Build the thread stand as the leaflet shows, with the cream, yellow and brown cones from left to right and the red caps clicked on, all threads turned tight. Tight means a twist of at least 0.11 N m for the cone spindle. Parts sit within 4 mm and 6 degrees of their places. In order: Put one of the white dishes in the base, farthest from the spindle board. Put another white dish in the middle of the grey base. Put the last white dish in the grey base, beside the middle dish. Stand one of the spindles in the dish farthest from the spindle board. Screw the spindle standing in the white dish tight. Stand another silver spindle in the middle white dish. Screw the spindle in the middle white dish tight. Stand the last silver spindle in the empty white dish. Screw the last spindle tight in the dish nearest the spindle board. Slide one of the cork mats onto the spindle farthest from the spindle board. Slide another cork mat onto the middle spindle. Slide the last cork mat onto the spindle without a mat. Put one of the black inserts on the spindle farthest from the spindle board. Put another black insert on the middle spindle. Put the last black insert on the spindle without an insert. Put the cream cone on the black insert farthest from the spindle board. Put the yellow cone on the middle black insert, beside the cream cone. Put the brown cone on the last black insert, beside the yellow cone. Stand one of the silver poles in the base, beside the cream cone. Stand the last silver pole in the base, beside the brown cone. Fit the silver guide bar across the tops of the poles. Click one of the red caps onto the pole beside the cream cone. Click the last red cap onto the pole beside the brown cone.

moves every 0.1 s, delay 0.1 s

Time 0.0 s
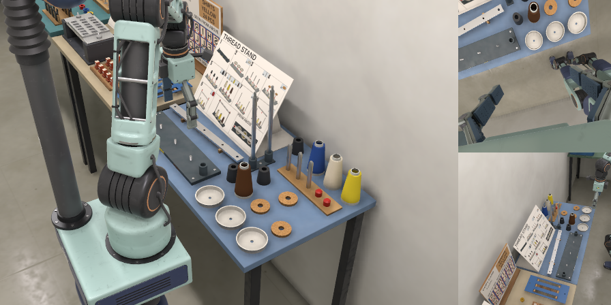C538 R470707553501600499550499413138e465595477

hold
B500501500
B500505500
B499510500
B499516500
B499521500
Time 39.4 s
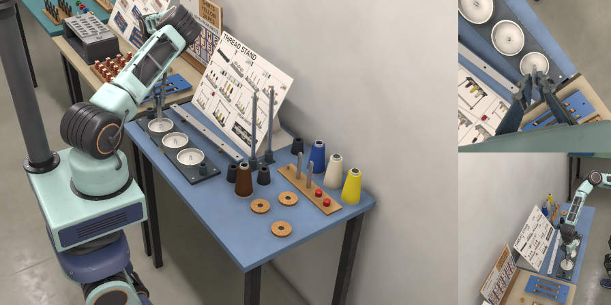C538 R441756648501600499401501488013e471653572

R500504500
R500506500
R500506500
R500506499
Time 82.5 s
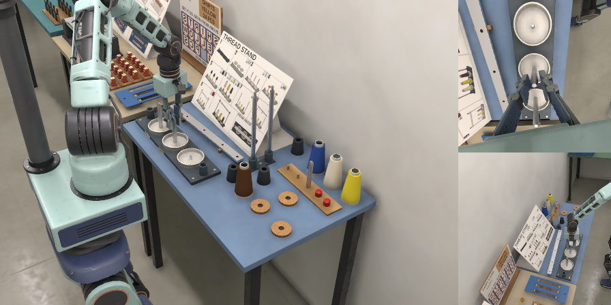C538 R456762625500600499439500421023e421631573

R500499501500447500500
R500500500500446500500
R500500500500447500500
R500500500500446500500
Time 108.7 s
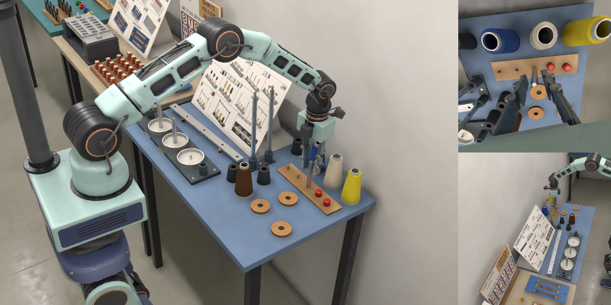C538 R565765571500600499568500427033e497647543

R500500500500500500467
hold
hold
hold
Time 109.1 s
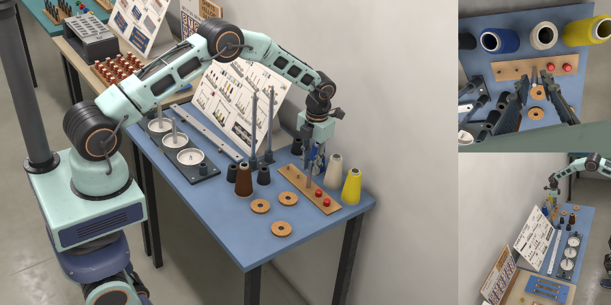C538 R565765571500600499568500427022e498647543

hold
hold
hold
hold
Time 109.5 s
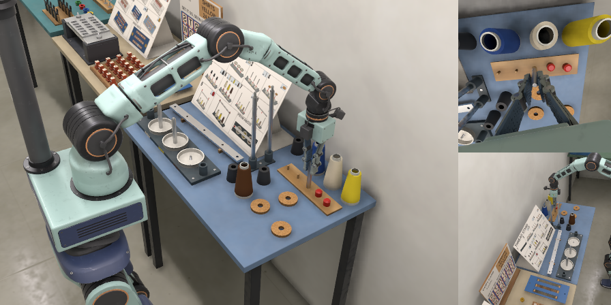C538 R565765571500600499568500427013e498647543

R500491500
R499482501500499500500
R495476501500495500500
R488475501500489500500e488478500
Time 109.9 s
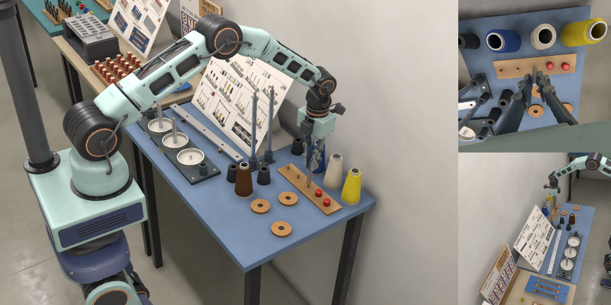C538 R564760571500600499569499428013e497644542

R475474502500476500500e482468497
R462476504499465500500
R457480505499459500500
R457484506499456500500
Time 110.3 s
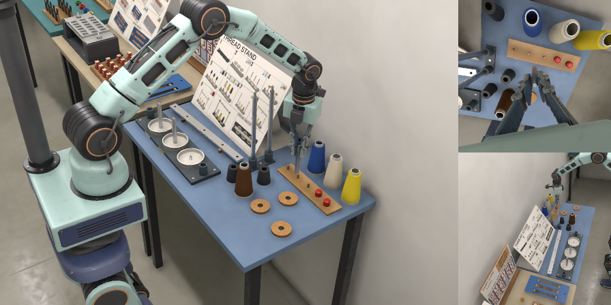C538 R552750572501600500592499461013e489631540

R460489506500456501500
R462492506500456501500
R463495507500455501500
R464496509500456501500
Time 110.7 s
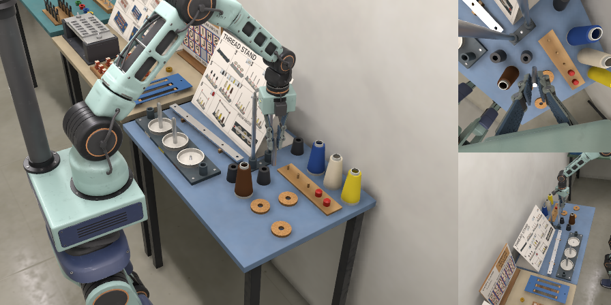C538 R535746574501600500596499527013e481619535

R465499510499455501500
R466500510500455500500
R467501511500456500500
R468502511500457501500
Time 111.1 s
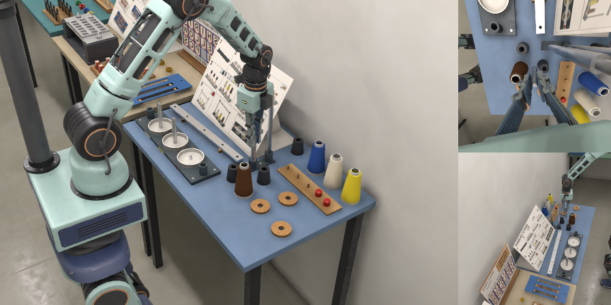C538 R519745578501600500558500581013e478614531

R468504512500456501500
R468505513500456500500
R467506515500455500500
R467506516500456500500
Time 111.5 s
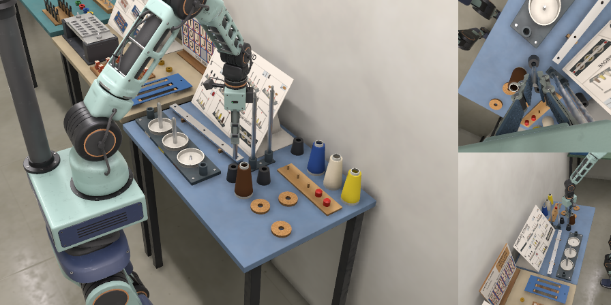C538 R507747583500600500503500600013e477613530

R467507517500456501500e499504508
R465507519500455501500e499505511
R463508521500455500500e501507512
R462509522500456500500
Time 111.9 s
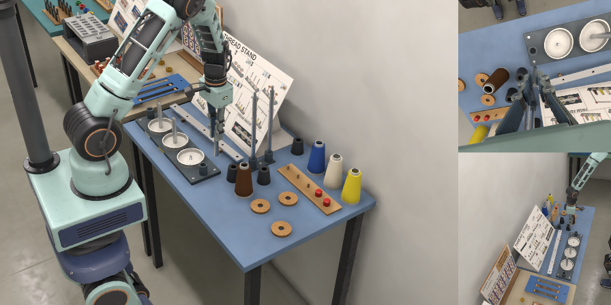C538 R491750592500600499433501574013e477615534

R461511522500460500500
R462512522501465500500
R470511516501475500500
R481508509501486500500
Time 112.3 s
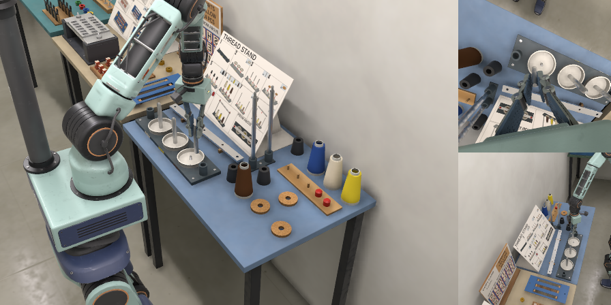C538 R474755601501600499404501527013e477619541

R492504503500494501500
R498501501
hold
hold
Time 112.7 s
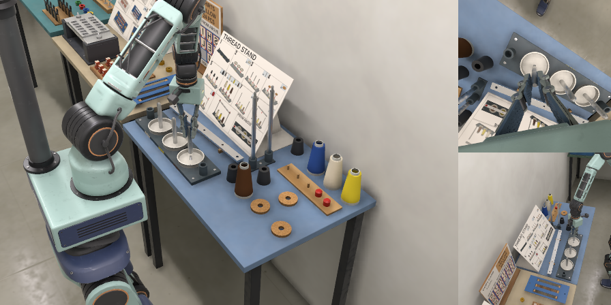C538 R471756602500600499402500518013e477621544

hold
R500502499
R500505500
R499506500
R500505500500500499500
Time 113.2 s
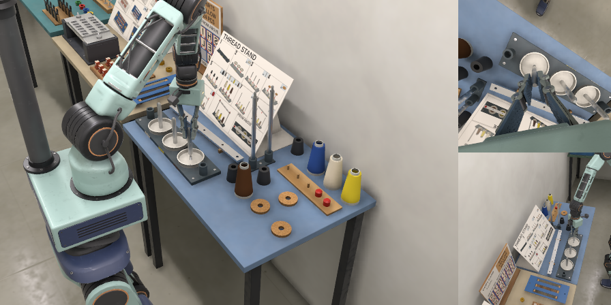C538 R471757602500600499402500518013e477622545

R500505499
R500506500
R500506500
R500505500
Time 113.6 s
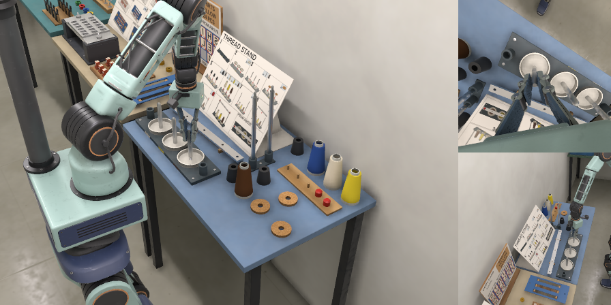C538 R471760602501600499402501518013e477623546

R500505500
R500505500
hold
hold
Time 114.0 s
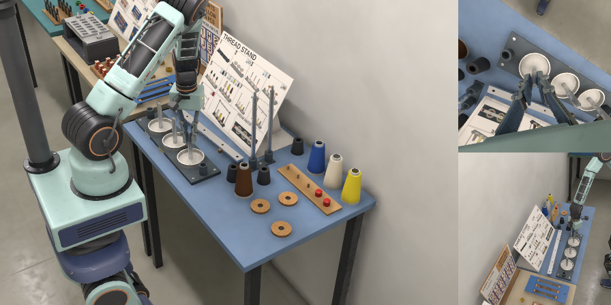C538 R471762602501600499402501518013e477624547

R500501500500522500500
R500501500500545500500
R500501500500554500500
R500501500500555500500
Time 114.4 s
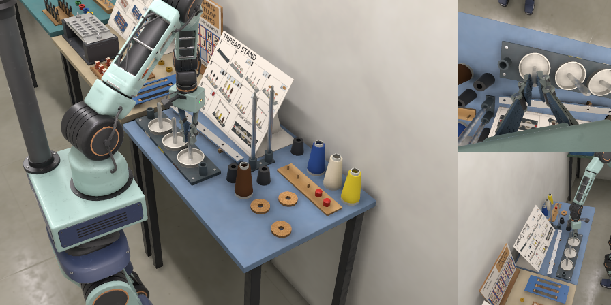C538 R471762602500600499418501558013e475623549

R500501500500554500500
R500501500500555499500
R500501500499554499500
R500501500499555500500e478496511
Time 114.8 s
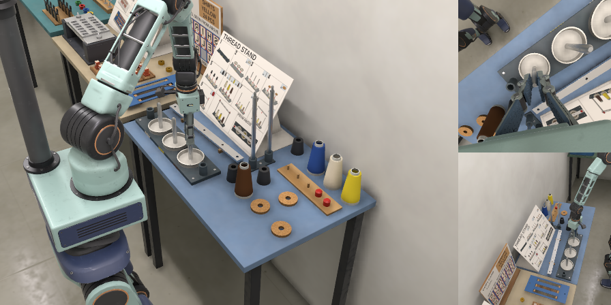C538 R471762602501600500486500599013e467620552

R500501500500555500500
R500501500500554499500
R500501500499554500500
R500501500500554500500
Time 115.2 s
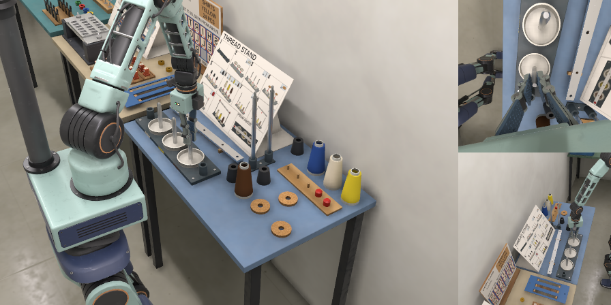C538 R471762602500600500562500578013e458619556

R500501500500555500500
R500501500499555500500
R500501500499554500500
R500501500500554499500
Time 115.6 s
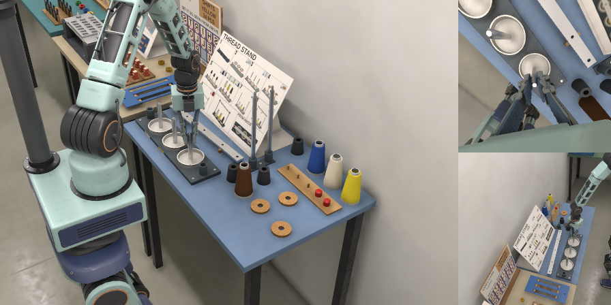C538 R471762602500600499600500508013e451619559

R500501500500554499500
R500501500500554500500e477504510
R500501500500555500500
R500501500499554499500
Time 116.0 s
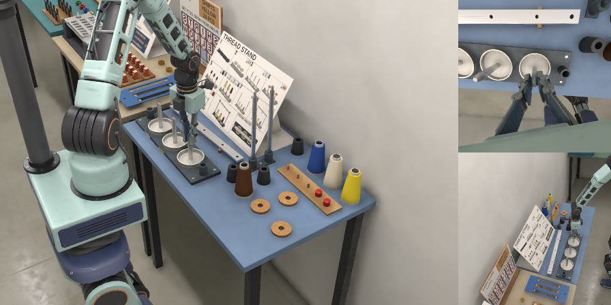C538 R471762602500600500574500433013e442619562

R500501500499554500500
R500501500500554500500
R500501500500554499500
R500501500500553499500
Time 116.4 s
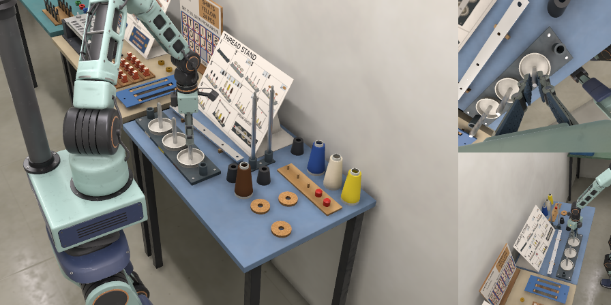C538 R471762602500600500501500400013e434622566

R500501500500553500500
R500501500500554500500
R500501500500555500500
R500501500499553499500e477512509
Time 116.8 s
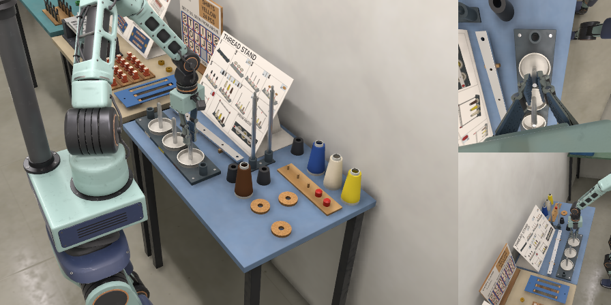C538 R471762602500600500428500431013e426625569

R500501500499554499500
R500501500500555500500
R500501500500554500500e480514507
R500501500500550500500
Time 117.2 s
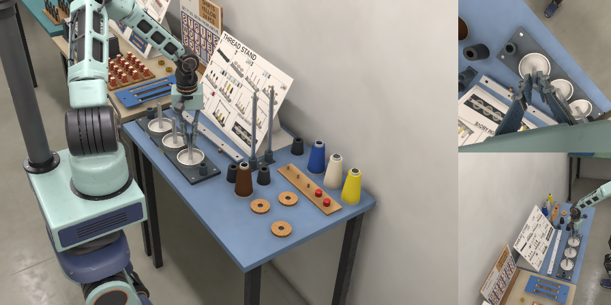C538 R471762602500600500400500505013e418629572

R500501500500532499500
hold
hold
hold
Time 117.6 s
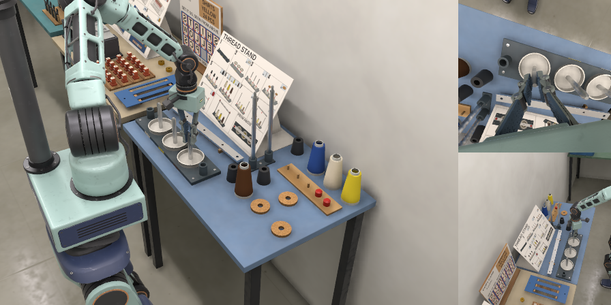C538 R471762602500600500409500542013e413633573

R500501500499498500510
R500501500499493500500
R500500500500475500500
R500500500500456500500
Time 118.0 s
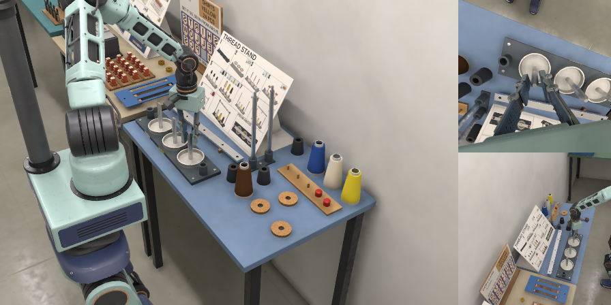C538 R471763602500600499406500534024e413633574

R501500499500447500500
R500500500500447500500e516489494
R500499500500446500500
R500500500500446500500
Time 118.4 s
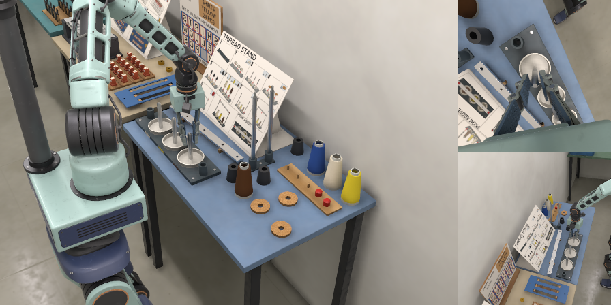C538 R471762602500600499409500458024e420628571

R501500500500447500500
R500500500500447500500
R500500500500447500500
R500500499499447501500e517494494
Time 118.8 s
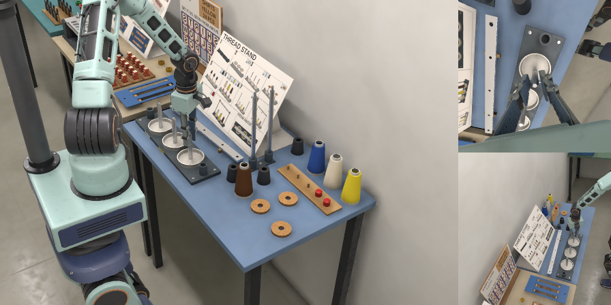C538 R471763602501600499468500405024e428624568

R500499500499447501500
R500500500500447500500
R500500500500447500500
R500500500500447500500
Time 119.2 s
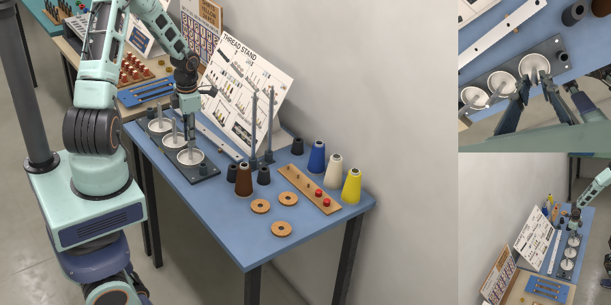C538 R471763602501600499537499407024e436621565

R500500501500447501500
R500500500500447501500
R500500500500446500500
R500500500500447500500
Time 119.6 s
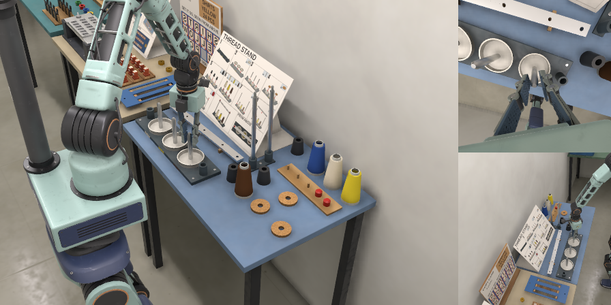C538 R471763602500600499596499471024e445619562

R500500500500447500500e515499494
R500500500500447500500
R499500500500447500500
R500500500500447500500
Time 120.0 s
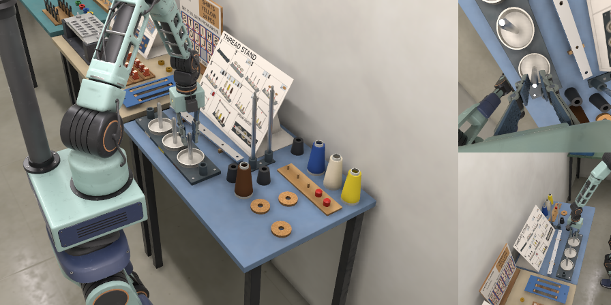C538 R471763602501600499587500549024e452619559

R500500499499447500500
R500500499499447500500
R500500500500447501500
R500500500500447501500
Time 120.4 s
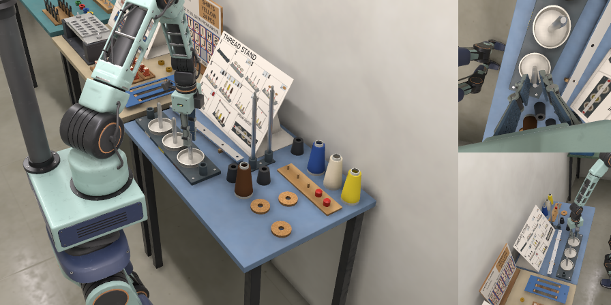C538 R471763602501600499525501597023e460619555

R500500500500446500500
R500500501500447500500e515504493
R500501500500447500500
R500501500500447500500
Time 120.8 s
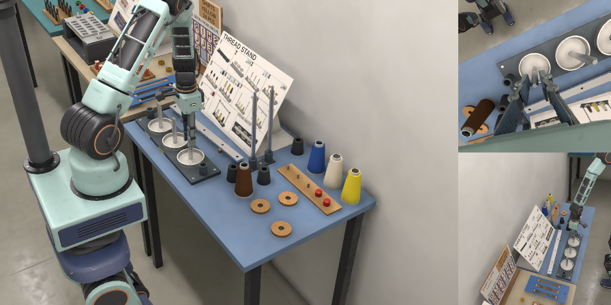C538 R471763602501600499447501585024e468621552

R500500499500447501500
R500500500500449501476
R501500500500466500500
R500500500500488500500
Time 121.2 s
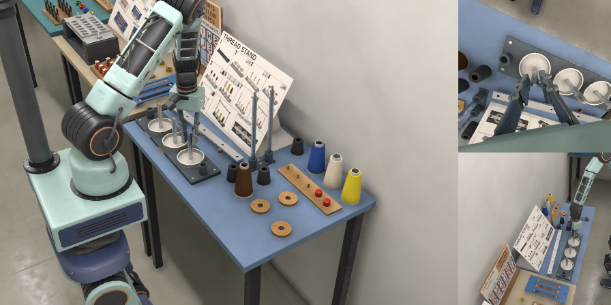C538 R471763602501600499403501526020e476624548

R500500500500518500500
R500500500500542500500
R500500500500553500500
R500500500500554500500e478492510
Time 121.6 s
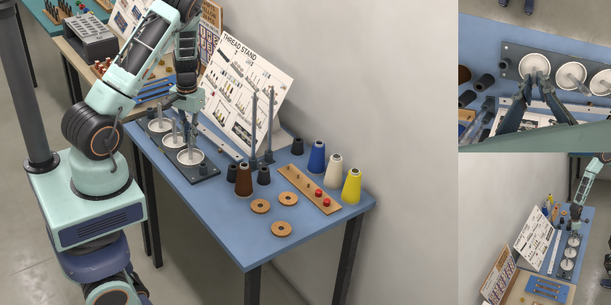C538 R471763602500600499418501557013e475624549

R500500500500554500500
R500500500500553499500
R500500500500554499500
R500500500499554499500
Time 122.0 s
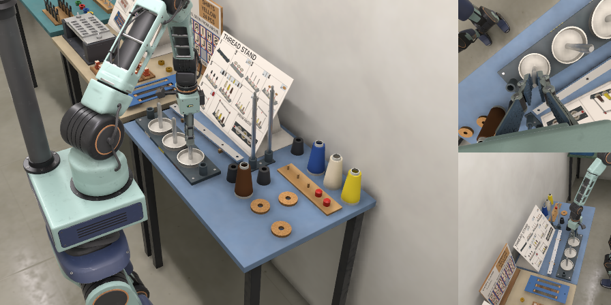C538 R471763602500600500486500599013e466621553

R500500500499554500500
R500500500500553500500
R500500500500554500500
R500500500499554499500
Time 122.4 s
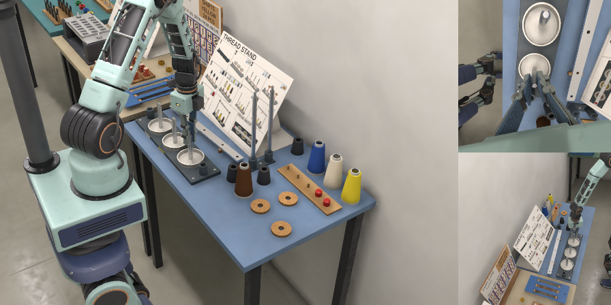C538 R471763602500600500555500584013e459619556

R500500500499554499500
R500500500500554500500
R500500500500554500500e479500509
R500500500500553500500
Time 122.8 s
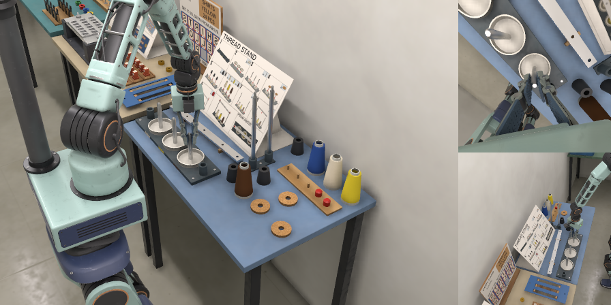C538 R471763602500600499600500507013e451619559

R500500500500554499500
R500500500500555500500
R500500500500555500500
R500500500499553500500
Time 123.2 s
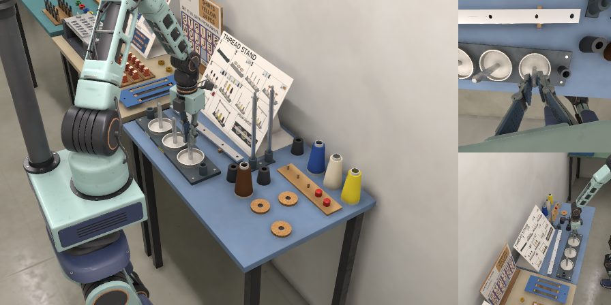C538 R471763602500600500574500432013e442620563

R500500500500554500500
R500500500500553499500
R500500500499553499500e476507509
R500500500500555499500
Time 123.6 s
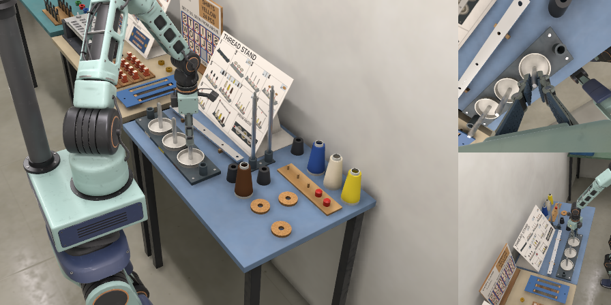C538 R471763602500600499502499400013e435622566

R500500500500554500500
R500500500500553500500
R500500500500554499500e476511508
R500500500500554499500
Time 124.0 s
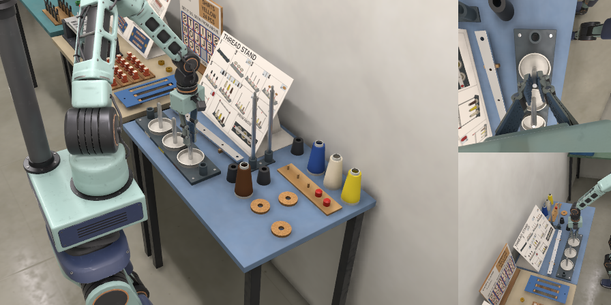C538 R471763602500600500428499431013e426625569

R500500500499553499500
R500500500500554500500
R500500500500554500500
R500500500500551500500e481513506
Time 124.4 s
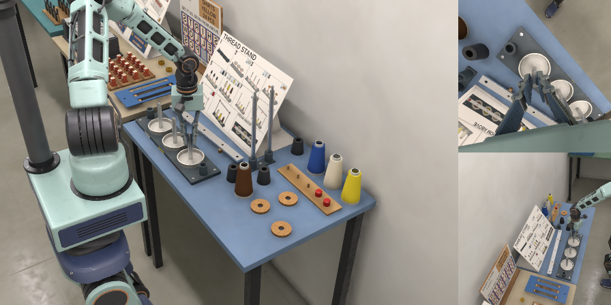C538 R471763602500600500400500505013e418630572

R500499500500531499500
hold
R500499500500501500500
hold
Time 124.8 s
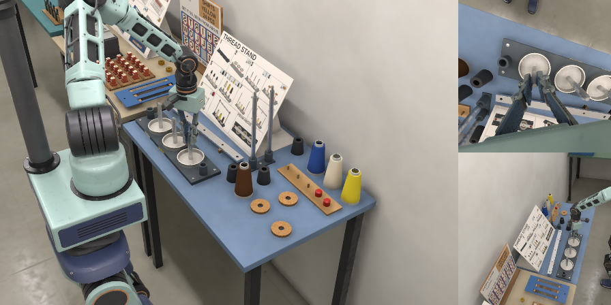C538 R471763602500600500409500542013e412634574

R500499500500500500510
R500499500500498500500
R500500500500493500500
R500501499500475500500
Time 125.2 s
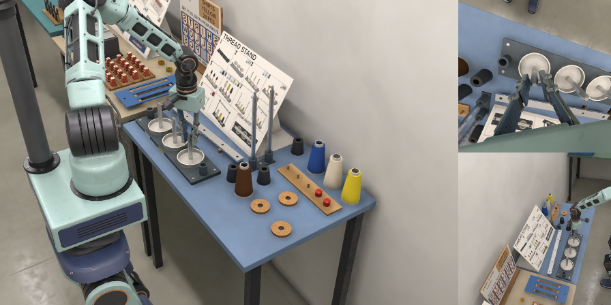C538 R471763602500600500409500541023e412633574

R500500499499457500500
R500500500499448500500
R500500501500447500500
R500500500500447500500e517489494
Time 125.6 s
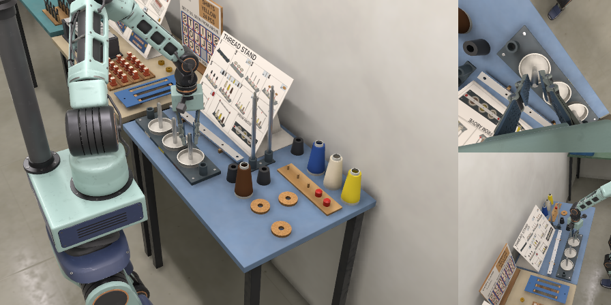C538 R471763602500600499403500478024e418630572

R500500499500446500500
R500500499500447501500
R500499500500447501500
R500500500500447500500
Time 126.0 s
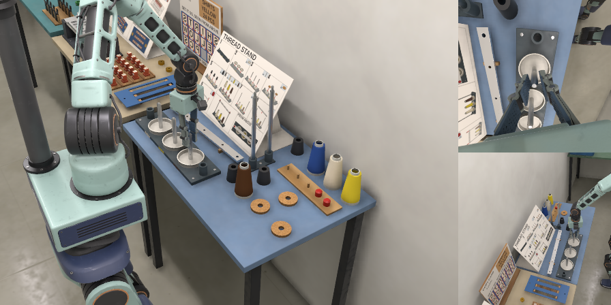C538 R471763602500600499449499414023e426625569

R500500500500447500500e516494494
R500500500500446500500
R500500500500446500500
R501500500500447500500
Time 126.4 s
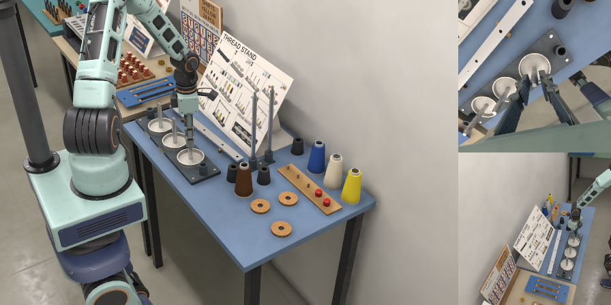C538 R471763602501600499527499404023e434622566

R500500500499447500500
R500500500499447500500
R500500500500447501500
R500500500500447501500
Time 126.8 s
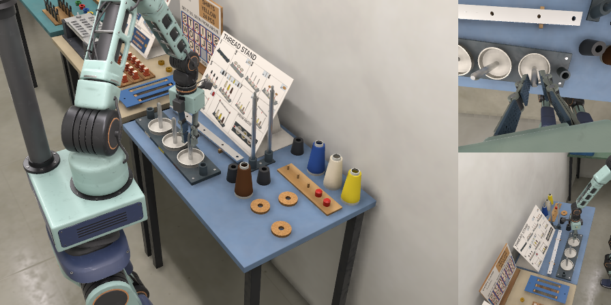C538 R471763602501600499588499452023e442620563

R500500500500446500500
R500500501500446500500
R500499500500448500500
R500500500500447500500e515500493
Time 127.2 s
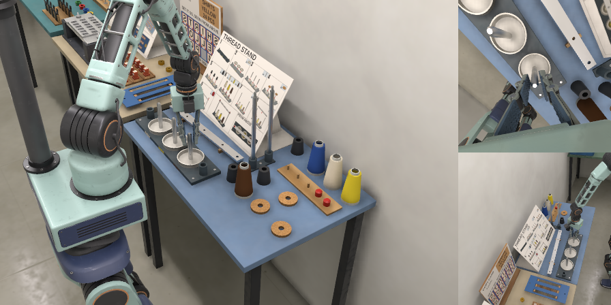C538 R471763602501600499595500531024e451619560

R500500500500446500500
R500500500499446500500
R500500499500448500500
R500500500500448501500
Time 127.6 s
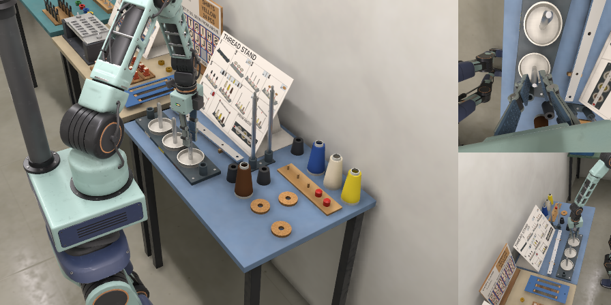C538 R471763602501600499543500590023e458619557

R500500500500447501500
R500500500500447500500e516504493
R499501500500447500500
R499500500500448500500
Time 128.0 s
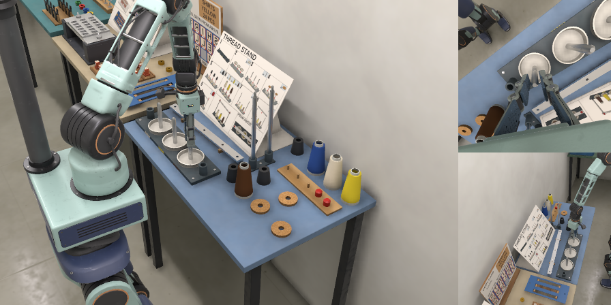C538 R471763602501600499474501597023e466621553

R501500500500447500500
R500500500500446500500
R500500500500450500476
R500500500500467501500
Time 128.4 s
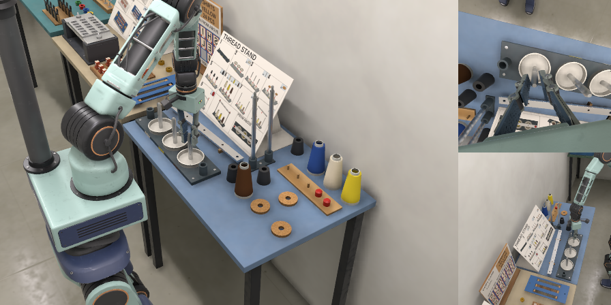C538 R471763602501600499412501548024e474623549

R500501499500488501500
R500500500500518500500e491496505
R500500500500542500500
R500500500500553500500
